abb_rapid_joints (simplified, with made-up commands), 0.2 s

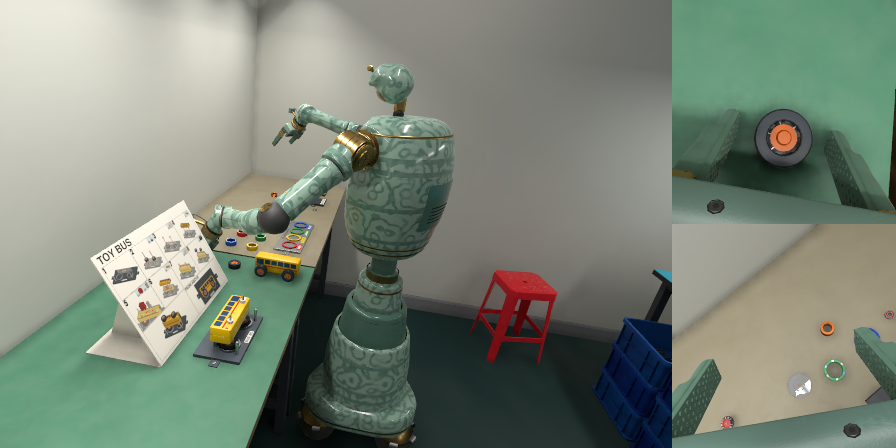R joints 84 13 -58 49 67 -80 -129, 750 -169 327, 64 3 -77, 4 -100 0, 110. L joints 19 52 -31 81 42 -60 -109, 499 507 18, 49 29 -83, 51 -86 0, 71. Torso joints 394. Base. Camera -652 1249 720, 54 -75 -37, -78 -62 12
T_ROB_R: MoveAbsJ [83.5,13.3,-57.9,48.7,66.9,-80.3,-129.5], v10, fine, tool0;
T_ROB_R: g_MoveTo 110.0;
T_ROB_L: MoveAbsJ [19.3,51.7,-30.8,80.7,41.6,-60.0,-108.7], v10, fine, tool0;
T_ROB_L: g_MoveTo 70.5;
Set_torso [394.5];
Set_base [0.0,0.0,0.0];

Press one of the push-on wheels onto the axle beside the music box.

T_ROB_L: MoveAbsJ [19.1,51.7,-30.6,81.0,41.5,-60.5,-108.0], v10, fine, tool0;
T_ROB_L: g_MoveTo 33.5;
Set_base [0.1,-0.1,0.0];
